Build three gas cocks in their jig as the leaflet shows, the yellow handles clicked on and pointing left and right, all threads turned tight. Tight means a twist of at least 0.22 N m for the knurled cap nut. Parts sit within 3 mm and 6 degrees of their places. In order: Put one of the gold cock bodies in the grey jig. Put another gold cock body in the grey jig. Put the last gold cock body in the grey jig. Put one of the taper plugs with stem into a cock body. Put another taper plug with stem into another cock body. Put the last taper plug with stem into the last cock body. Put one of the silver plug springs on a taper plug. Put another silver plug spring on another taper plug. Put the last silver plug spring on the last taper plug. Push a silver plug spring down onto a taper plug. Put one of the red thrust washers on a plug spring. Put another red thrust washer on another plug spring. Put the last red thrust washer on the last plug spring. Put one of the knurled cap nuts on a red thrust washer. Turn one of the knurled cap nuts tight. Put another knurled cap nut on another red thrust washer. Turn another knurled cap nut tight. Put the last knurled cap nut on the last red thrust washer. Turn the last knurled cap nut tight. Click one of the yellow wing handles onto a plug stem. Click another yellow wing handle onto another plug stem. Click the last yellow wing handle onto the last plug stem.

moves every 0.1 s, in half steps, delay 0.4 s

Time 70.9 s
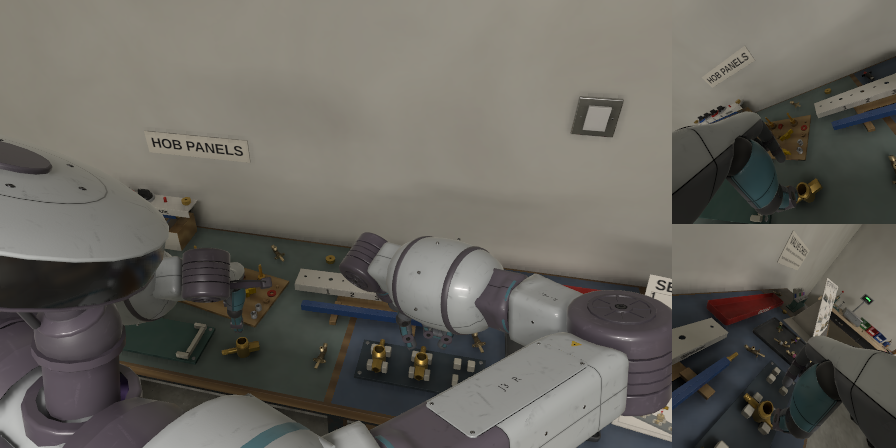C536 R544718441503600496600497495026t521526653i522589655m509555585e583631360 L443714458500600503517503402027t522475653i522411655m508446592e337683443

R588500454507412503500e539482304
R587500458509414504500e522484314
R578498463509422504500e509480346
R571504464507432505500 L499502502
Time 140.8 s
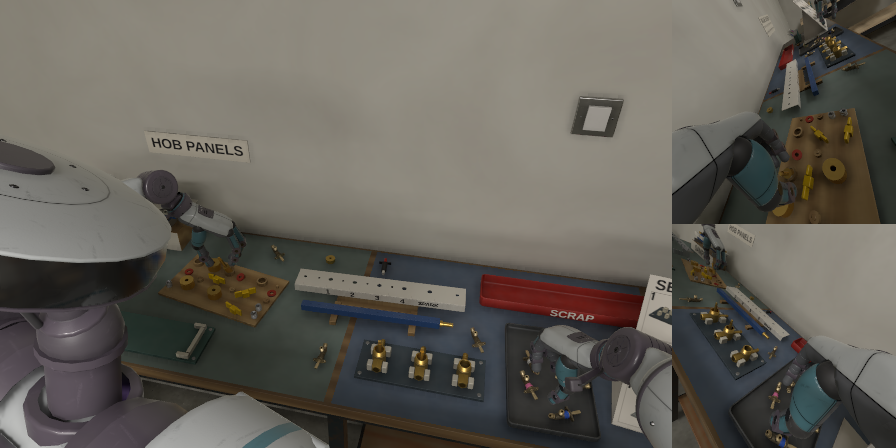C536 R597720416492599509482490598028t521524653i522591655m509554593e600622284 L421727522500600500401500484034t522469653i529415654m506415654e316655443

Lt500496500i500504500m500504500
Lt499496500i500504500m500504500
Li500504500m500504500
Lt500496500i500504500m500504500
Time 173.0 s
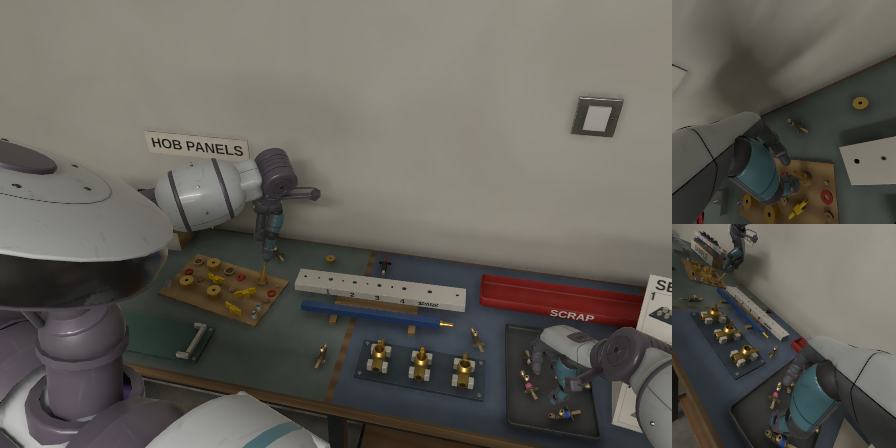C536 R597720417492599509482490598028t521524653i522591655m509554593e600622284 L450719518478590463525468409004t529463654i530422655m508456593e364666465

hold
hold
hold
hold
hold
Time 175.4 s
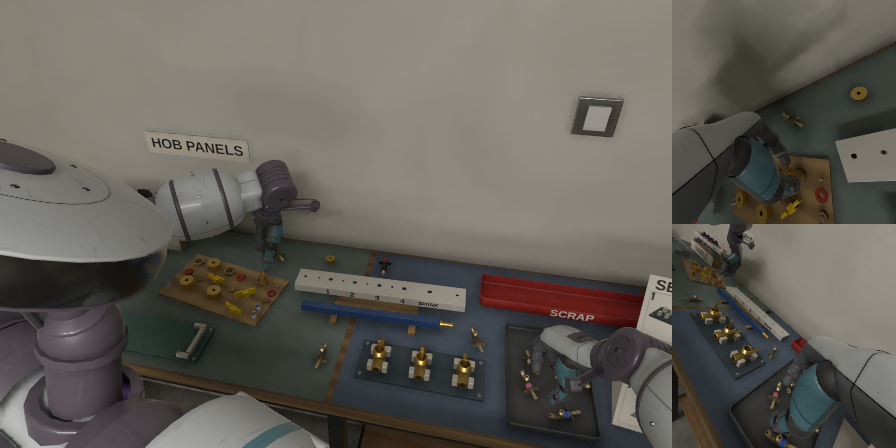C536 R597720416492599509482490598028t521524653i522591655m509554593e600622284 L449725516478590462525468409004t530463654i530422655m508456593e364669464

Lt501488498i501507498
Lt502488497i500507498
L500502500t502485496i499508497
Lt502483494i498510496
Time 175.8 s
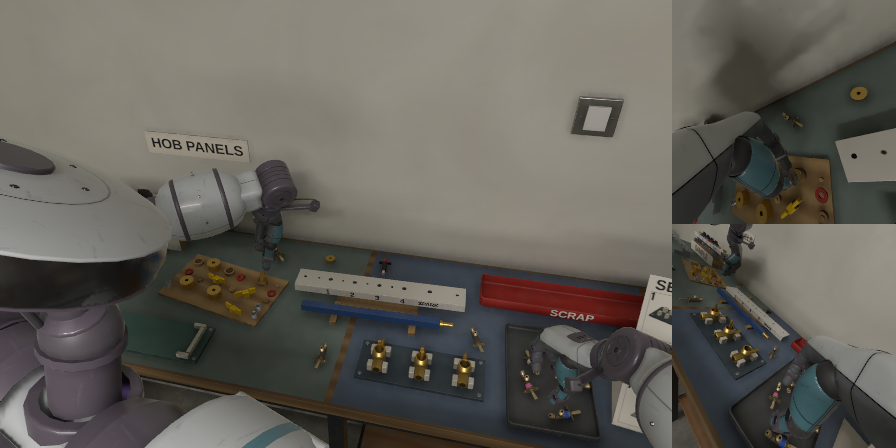C536 R597720416492599509482490598028t521524653i522591655m509554593e600622284 L449725516478590462525468409000t530454653i530433651m508456593e364669464

hold
hold
L500500500
L501496503
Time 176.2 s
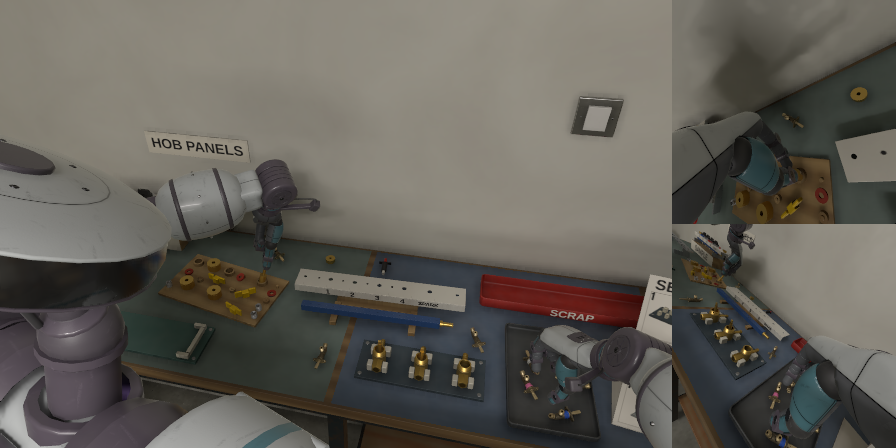C536 R597720416492599509482490598028t521524653i522591655m509554593e600622284 L449725517478590462525468409000t531451654i531432652m508456593e364669464

L503490503
L502482505503500497500
L503472503510500491500
L500466500519498484500
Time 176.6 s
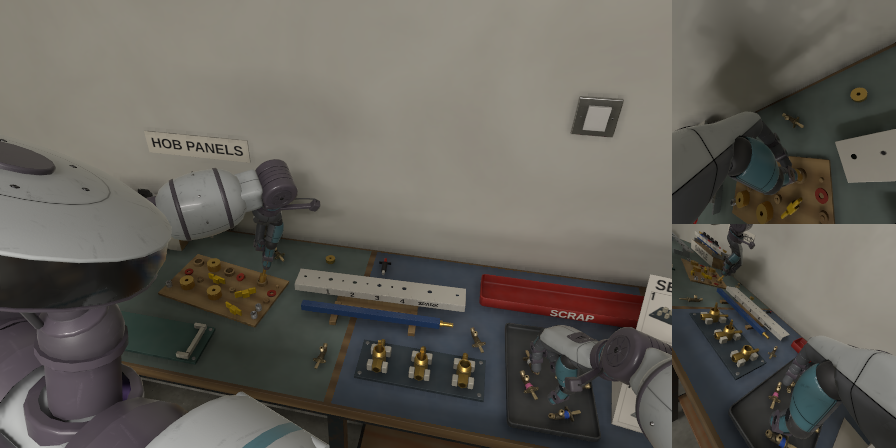C536 R597720416492599509482490598028t521524653i522591655m509554593e600622284 L449725517478590462525468409000t531450653i530432652m508456593e364669464

L497466497529498477500
L493470495532498474500e427488479
L494476493529500477500e435486480
L496480494523500481500
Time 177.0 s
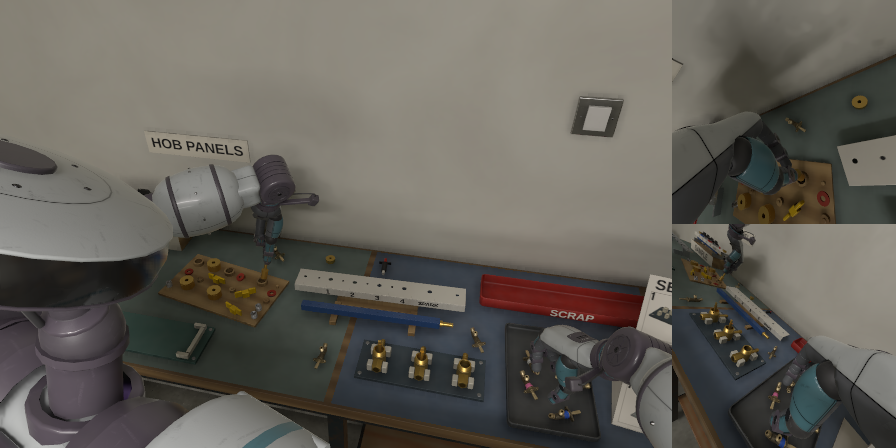C536 R597720417492599509482490598028t521524653i522591655m509554593e600622284 L450721518482592466524471407000t531450653i530431652m508456593e362668464

L499490497513500488500
L500496500507498494500
hold
L499498502501500498500
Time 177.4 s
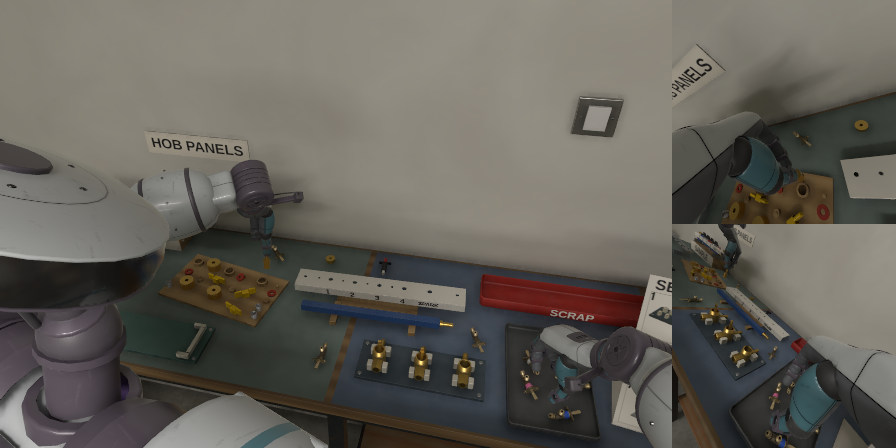C536 R597719416492599509482490598028t521524653i522591655m509554593e600622284 L449715517497599487522488403000t531450653i530431652m508456593e350666460

hold
L498500499
hold
hold
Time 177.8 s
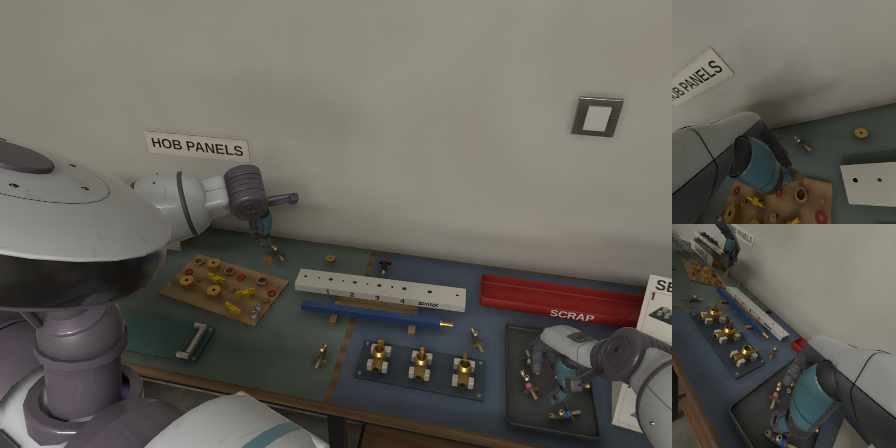C536 R597720417492599509482490598028t521524653i522591655m509554593e600622284 L450714518501600492522492403000t531450653i530431652m508456593e346665459

L506474496500502500500
L518452488500506500500
L547446465500516500500
L576464442499526502500
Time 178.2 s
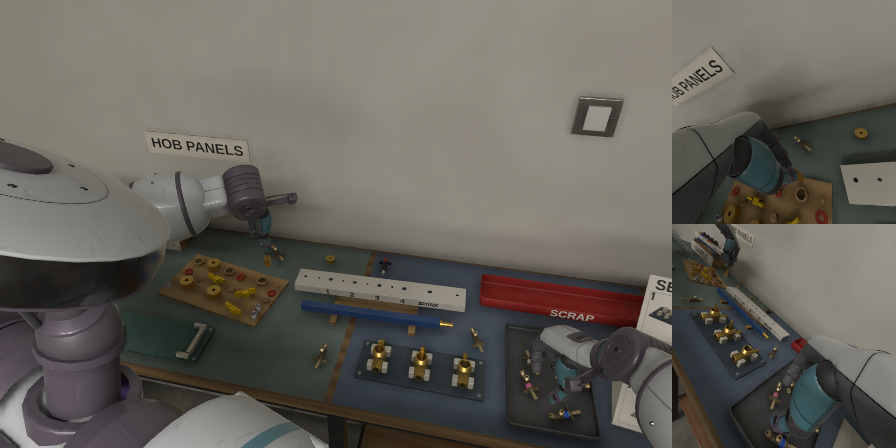C536 R597720416492599509482490598028t521524653i522591655m509554593e600622284 L449714518502600492521492403000t531450653i530431652m508456593e345665459

L593482432499532502500e551510519
L598492430500536500500e556512516
L599498428500536500500e557516513
L597498427500536500500e563518511
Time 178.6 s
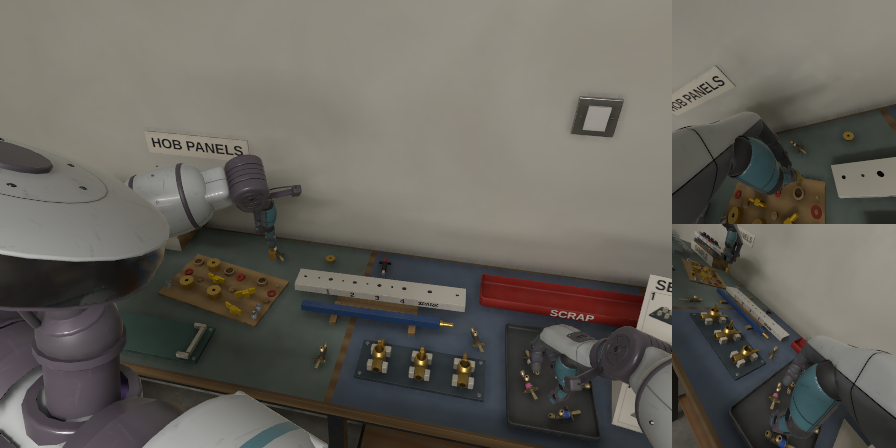C536 R597720416492599509482490598028t521524653i522591655m509554593e600622284 L456706513501600492514492401000t531450653i530431652m508456593e347664460

L597500427498536499500e565518511
L597502427498534499500e567518510
L599498428501534498500e572516508
L599498428501536498500e573514506
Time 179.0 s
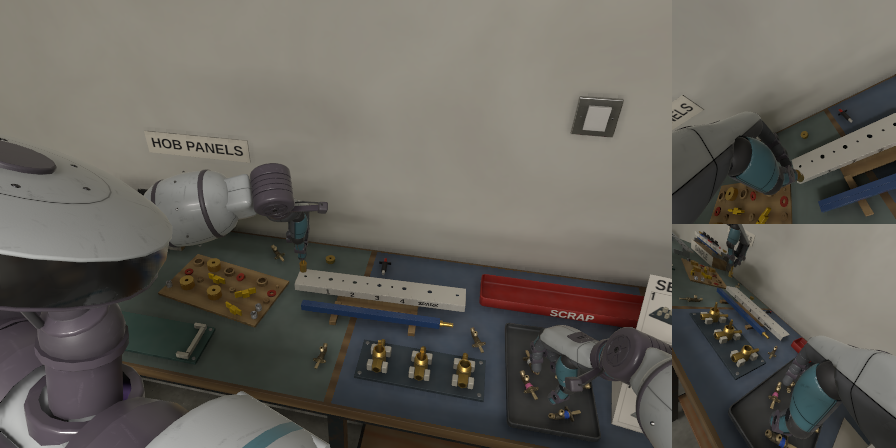C536 R597720417492599509482490598028t521524653i522591655m509554593e600622284 L476704498498600493489492401000t531450653i530431652m508456593e359667463

L597500427500536500500e576514503
L595500427498534499500e577512501
L597498427499534497500e580508500
L597502427500536500500e581508498
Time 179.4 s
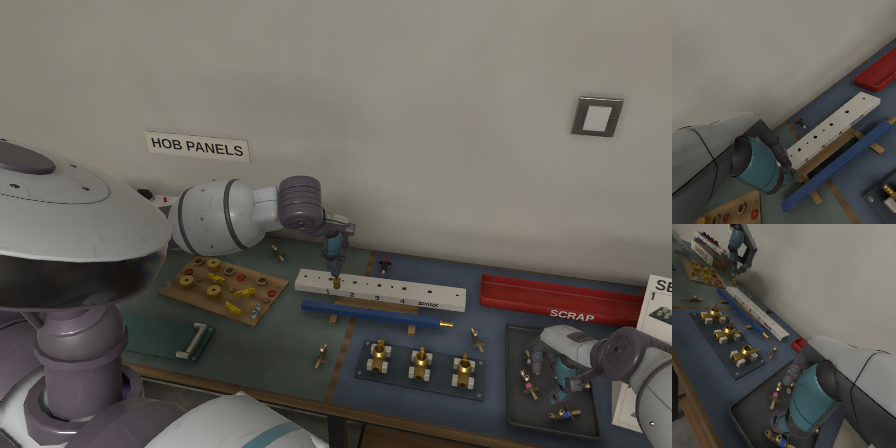C536 R597720417492599509482490598028t521524653i522591655m509554593e600622284 L497704483497600493464492407000t531450653i530431652m508456593e374670466

L597500427500536500500e582508495
L597498427499534497500e584504491
L596500429499534497500e583502488
L595502427500536500500e586502486
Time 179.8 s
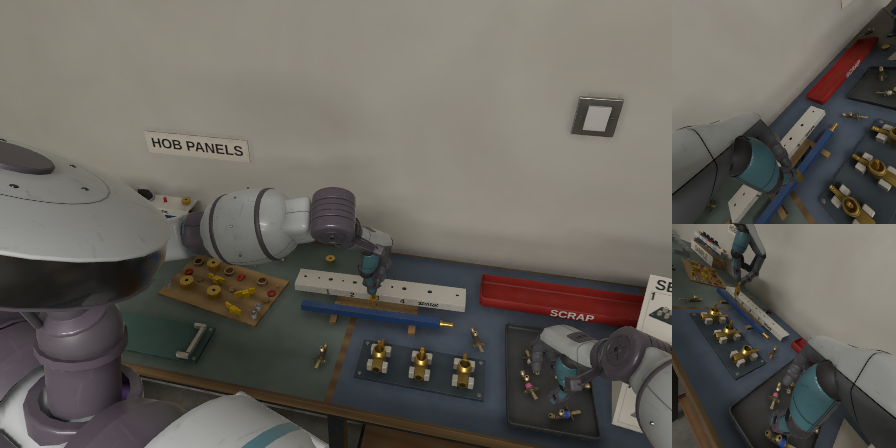C536 R597720416492599509482490598028t521524653i522591655m509554593e600622284 L517704469495600494442492419000t531450653i530431652m508456593e391673466

L595504427500536500500e585502483
L591512431499532497500e579504481
L568526450499524497500e553510481
L540538471499514497500
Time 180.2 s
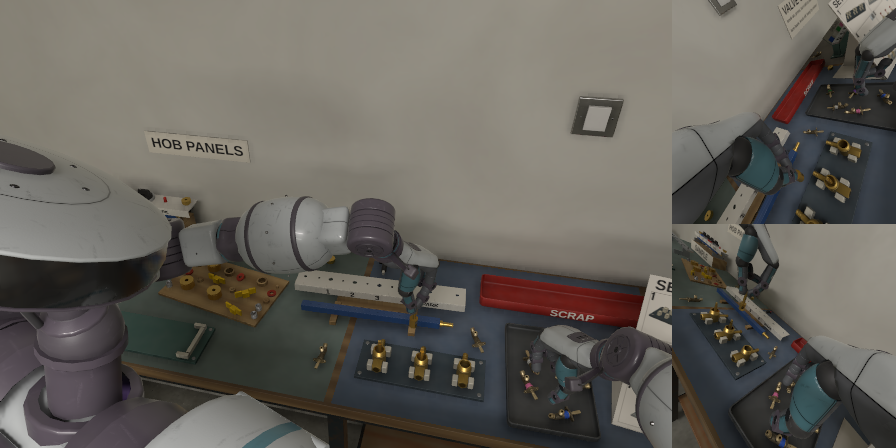C536 R597720416492599509482490598028t521524653i522591655m509554593e600622284 L537705454493600495423492436000t531450653i530431652m508456593e409673465

L515534489501506498500
L503524497
L500510500
L500506500498500499500
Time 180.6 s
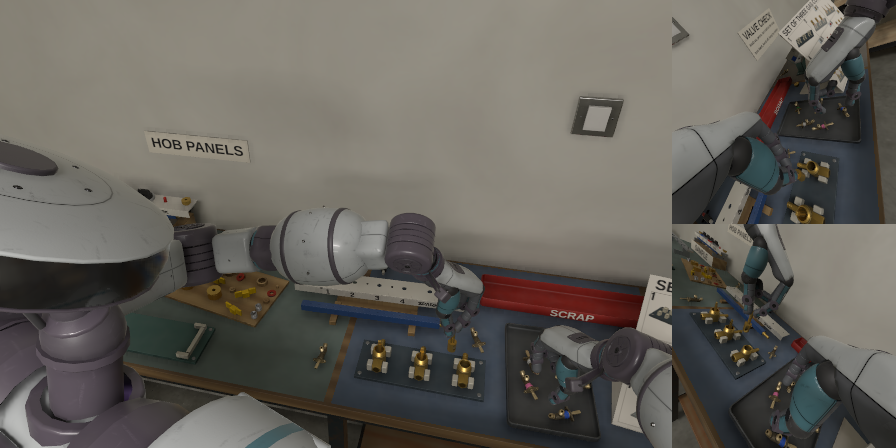C536 R597720416492599509482490598028t521524653i522591655m509554593e600622284 L554708441492600497412491454000t531450653i530431652m508456593e425674461

hold
hold
hold
L503500499500484500500
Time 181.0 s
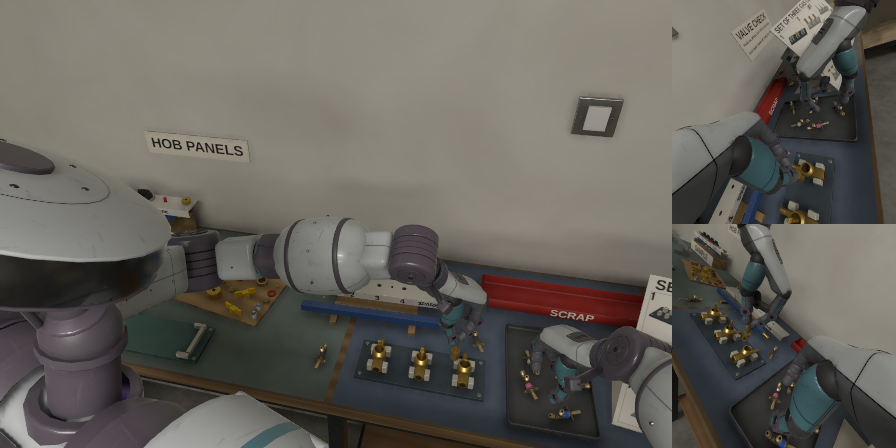C536 R597720417492599509482490598028t521524653i522591655m509554593e600622284 L555713440493600497411492455000t531450653i530431652m508456593e427676460

L505502498500466500500
L509504493500448500500
L513504490500436500500e549516470
L515504489500428500500e560516464
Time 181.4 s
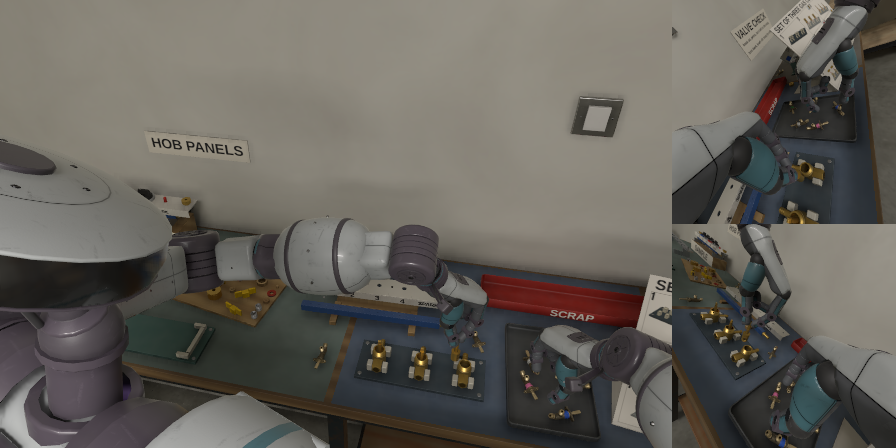C536 R597720416492599509482490598028t521524653i522591655m509554593e600622284 L555713440493600496411492454000t531450653i530431652m508456593e426677459

L515502491503430499500
L510506491502444501500
L506504496502460501500
L503504499502478501500
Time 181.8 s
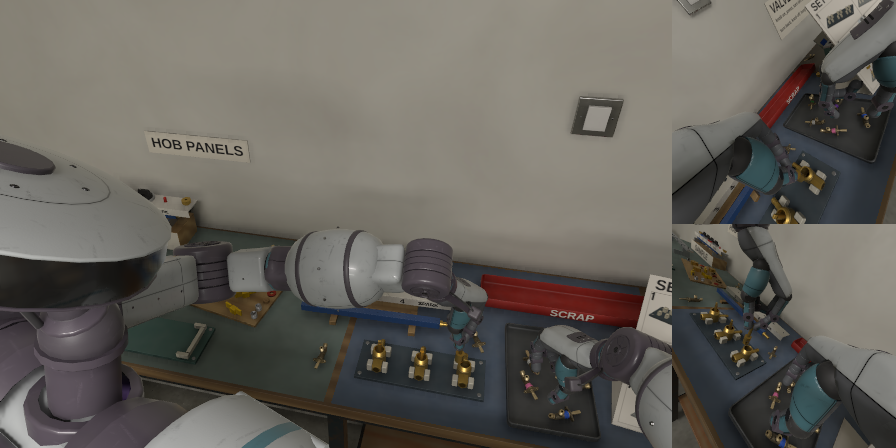C536 R597720416492599509482490598028t521524653i522591655m509554593e600622284 L557714439495600493435491424000t531450653i530431652m508456593e433680455

hold
L500502500502498501500
hold
L501500498
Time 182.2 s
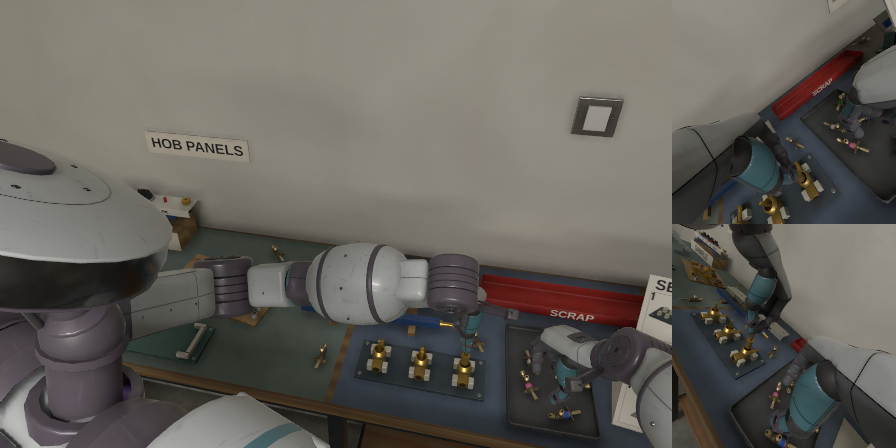C536 R597720416492599509482490598028t521524653i522591655m509554593e600622284 L559715438498600492466492406000t531450653i530431652m508456593e443684448

hold
hold
hold
hold
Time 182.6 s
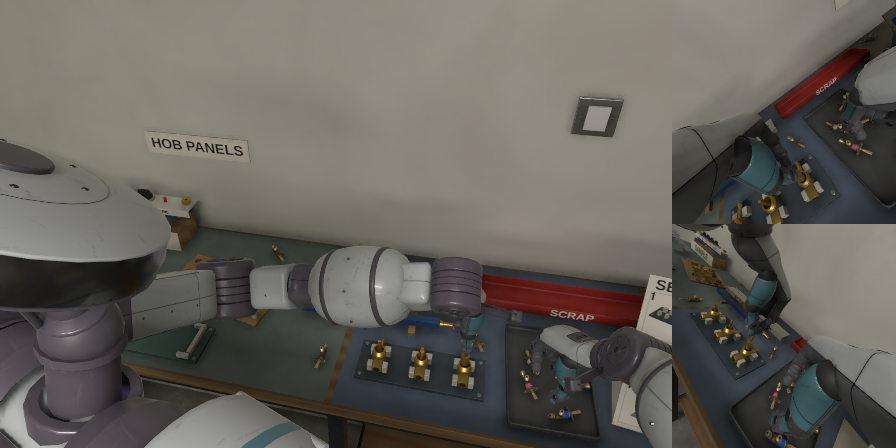C536 R597720416492599509482490598028t521524653i522591655m509554593e600622284 L559715438498600493468492405000t531450653i530431652m508456593e444684447

L502500501
L502504501
L501508498
L500512500
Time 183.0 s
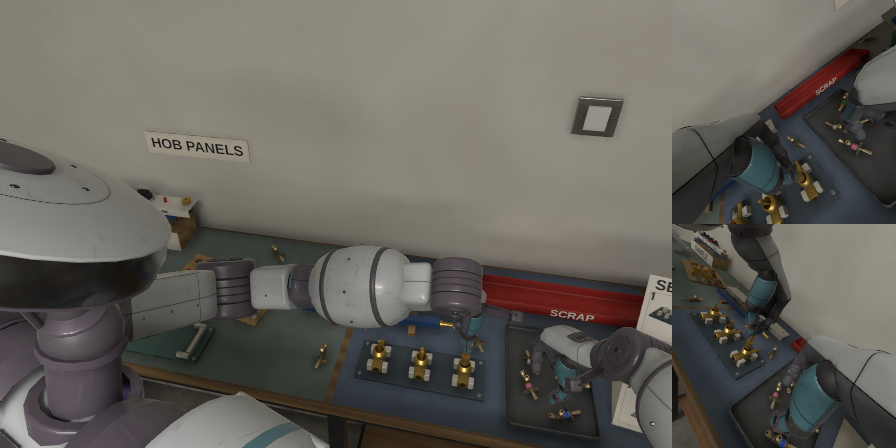C536 R597720416492599509482490598028t521524653i522591655m509554593e600622284 L559715438498600493468492406000t531450653i530431652m508456593e444684447

L500512500
L500512500
L500512500
L500512500
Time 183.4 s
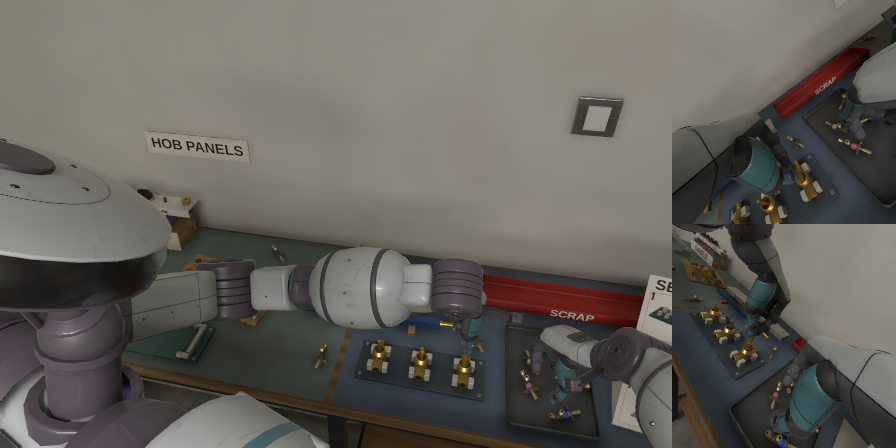C536 R597720416492599509482490598028t521524653i522591655m509554593e600622284 L560716438498600493468492406000t531450653i530431652m508456593e444684447

L500512500
L500512500
L500512500e497498503
L500512500
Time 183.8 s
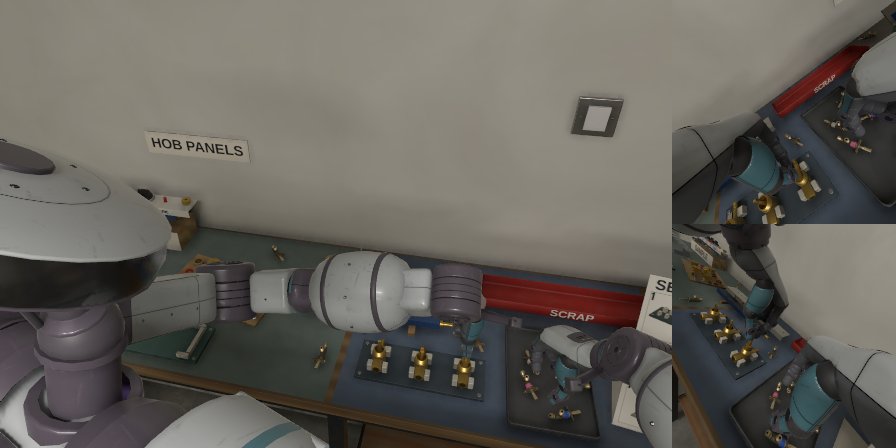C536 R597720416492599509482490598028t521524653i522591655m509554593e600622284 L560719438498600493468492406000t531450653i530431652m508456593e444685446

L499510502
L498512499
L500512500
L500512500
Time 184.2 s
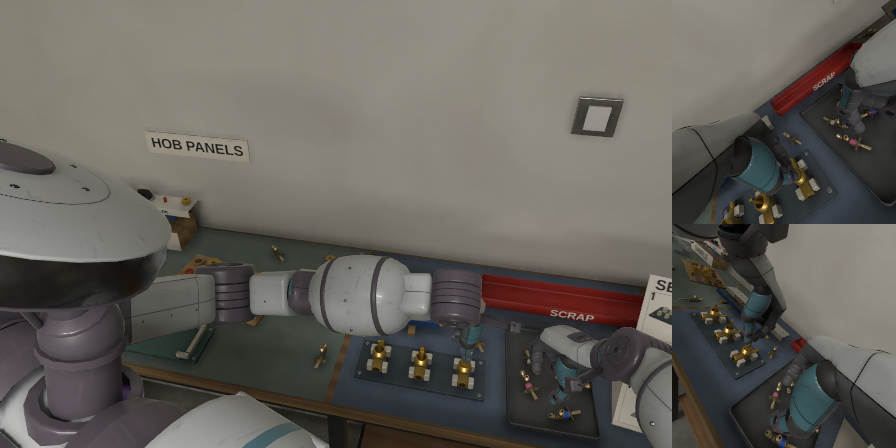C536 R597720416492599509482490598028t521524653i522591655m509554593e600622284 L560721438498600493468492405000t531450653i530431652m508456593e444686446

L500510500
L500510500
hold
L500500500
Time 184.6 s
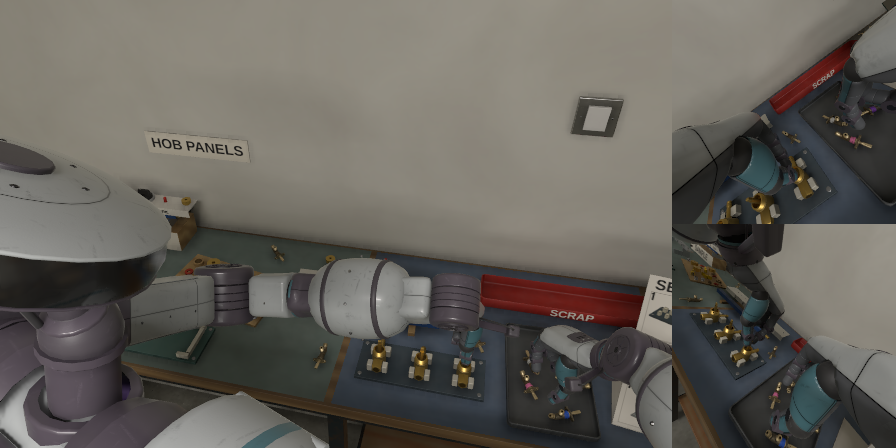C536 R597720416492599509482490598028t521524653i522591655m509554593e600622284 L560724438498600493468492406000t531450653i530431652m508456593e443687446

hold
hold
L500500500
hold
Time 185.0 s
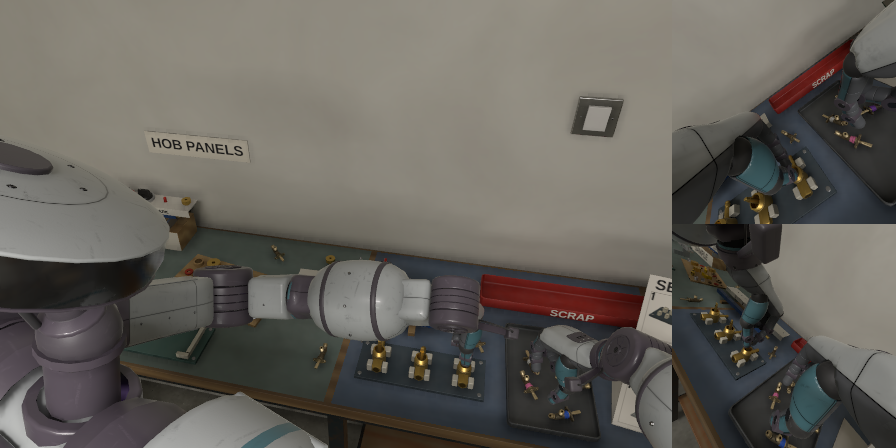C536 R597720416492599509482490598028t521524653i522591655m509554593e600622284 L560725438498600493468492405000t531450653i530431652m508456593e443687445

hold
Lt501507500i500495500
Lt502505499i499495500
Lt504504498i499495500
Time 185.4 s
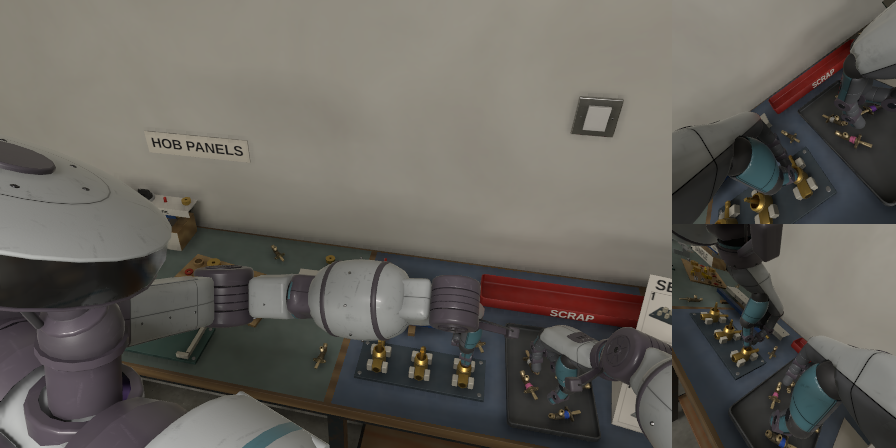C536 R597720416492599509482490598028t521524653i522591655m509554593e600622284 L560725438498600493468492406000t531450653i530431652m508456593e443687445

Lt501507500i499495500
Lt497508501i500494501
Lt495507502i501496502
Li501500501
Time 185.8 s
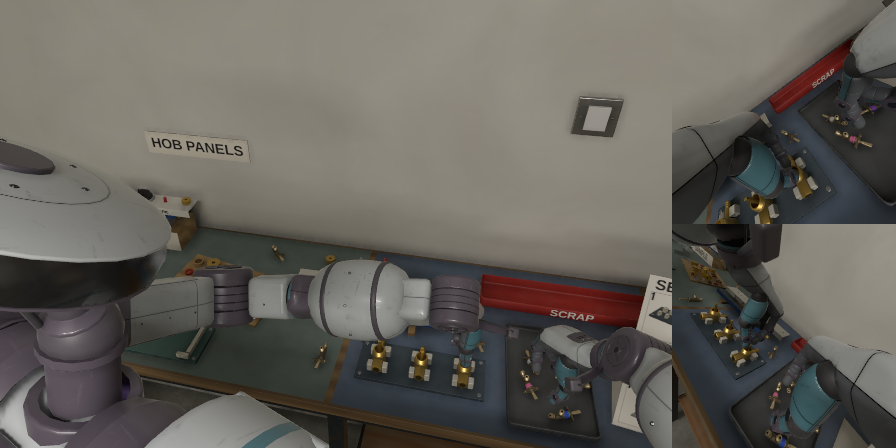C536 R597720416492599509482490598028t521524653i522591655m509554593e600622284 L560725438498600493468492406000t532454653i529427652m508456593e443687445

Lt497501501i501502501
Li500501501
Lt499500500
hold
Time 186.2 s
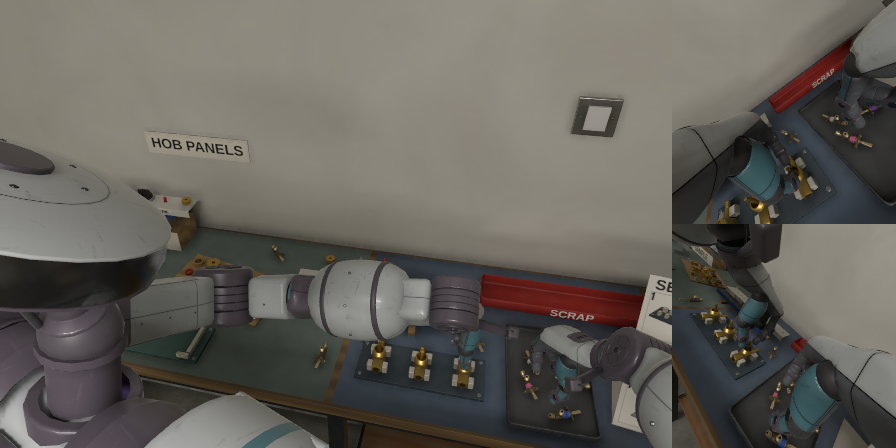C536 R597720416492599509482490598028t521524653i522591655m509554593e600622284 L560725438498600493468492406003t530462653i529421654m508456593e443687445

hold
L500480500
L500458500
L500446500
L501452498e509464519
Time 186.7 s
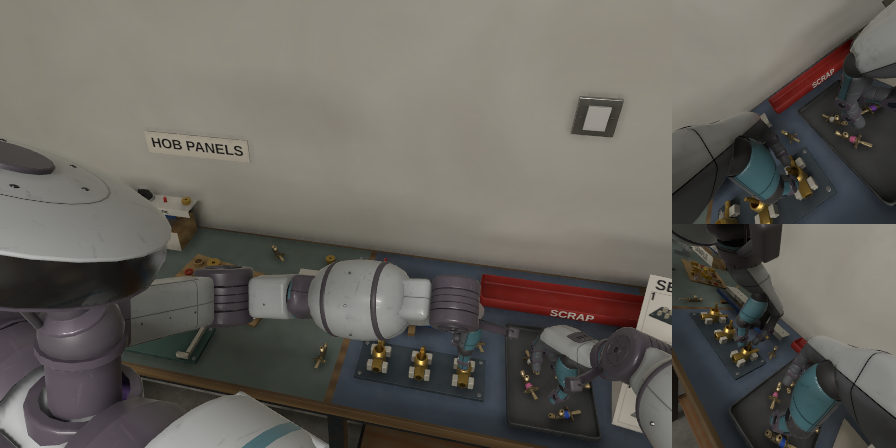C536 R597720416492599509482490598028t521524653i522591655m509554593e600622284 L560725438498600493468492406003t528462654i529423655m508456593e443687445

L500466500e508458523
L501478503e505464519
Le503484510
L500498500
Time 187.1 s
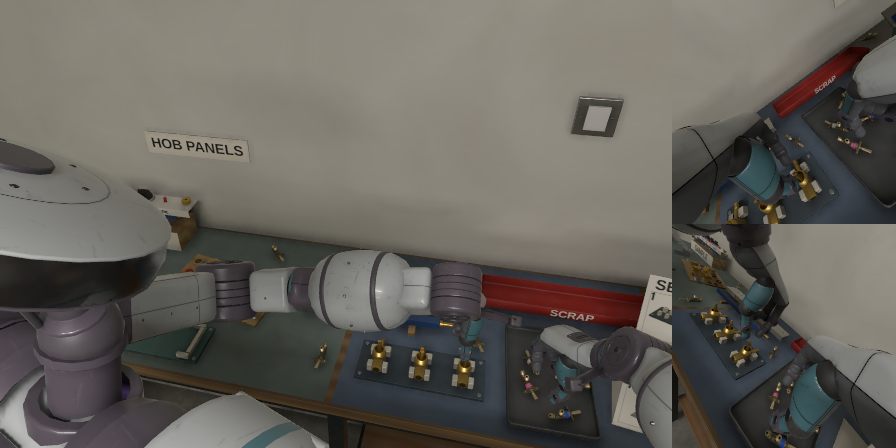C536 R597720416492599509482490598028t521524653i522591655m509554593e600622284 L560717438498600493468492406003t528462654i529423655m508456593e444685446

hold
hold
hold
Lt499506501i500492502m500499500
